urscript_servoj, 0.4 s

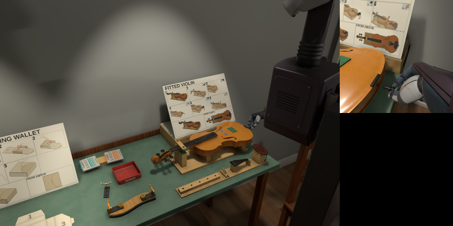R joints 43 60 -104 49 21 29 110, 431 -415 79, 4 55 -83, 96 -25 -12, 1, tips 13 30 105, 13 50 106, 6 37 55, -9 35 49, -18 34 44. Torso joints 879. Base. Camera -254 787 903, 66 -57 -49, -65 -76 -1
servoj([0.7574, 1.0473, -1.8099, 0.8578, 0.3583, 0.5066, 1.9223])
rq_move(252)
set_thumb([0.013, 0.030, 0.105])
set_index([0.013, 0.050, 0.106])
set_middle([0.006, 0.037, 0.055])
set_ring([-0.009, 0.035, 0.049])
set_little([-0.018, 0.034, 0.044])
set_torso([0.879])
set_base([0.000, 0.000, 0.0000])

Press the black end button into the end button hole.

servoj([0.7486, 1.0386, -1.8030, 0.8465, 0.3632, 0.5047, 1.9148])
rq_move(255)
set_thumb([0.014, 0.039, 0.102])
set_index([0.014, 0.042, 0.104])
set_middle([0.005, 0.037, 0.056])
set_ring([-0.009, 0.034, 0.049])
set_base([0.000, 0.000, 0.0001])
